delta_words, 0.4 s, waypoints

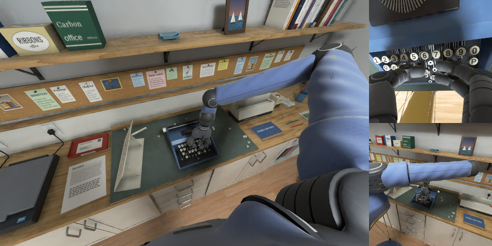R 79 705 488, -13 99 -2, 98 13 15, 18, tips 0 -21 159, 15 18 157, -15 20 160. Base. Head -20 45. Camera 798, 0 71 70, 100 0 0

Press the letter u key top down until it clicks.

R left 1 up 13 tipright 1 open 2i500504507m500500500 B500500501 E500500
